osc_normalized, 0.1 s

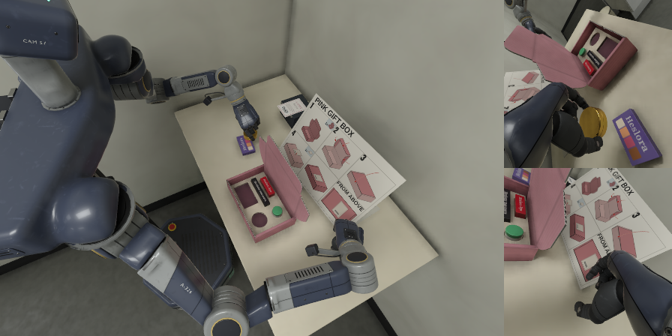R 604 -239 982, 4 8 -100, 42 90 9, 27, tips 15 18 124, 15 76 125, 6 44 74, -10 40 66, -21 39 60. L 425 229 968, 26 4 -96, -18 98 -1, 33, tips 15 -13 124, 15 -78 125, 6 -45 62, -10 -43 56, -22 -42 51. Base. Camera 319 -429 1779, 9 52 -85, 98 -18 -1

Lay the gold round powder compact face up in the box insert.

[0.000, 0.000, 0.000, 0.000, 0.000, 0.000, 0.44, 0.000, 0.000, 0.000, 0.000, 0.000, 0.000, 0.000, 0.000, 0.000, 0.000, 0.000, 0.000, 0.000, 0.000, 0.000, -0.088, -0.097, 0.047, -0.004, -0.005, -0.024, 0.63, 0.000, 0.000, 0.000, 0.000, 0.000, 0.000, 0.000, 0.000, 0.000, 0.000, 0.000, 0.000, 0.000, 0.000, 0.000, 0.000, 0.000, 0.000]
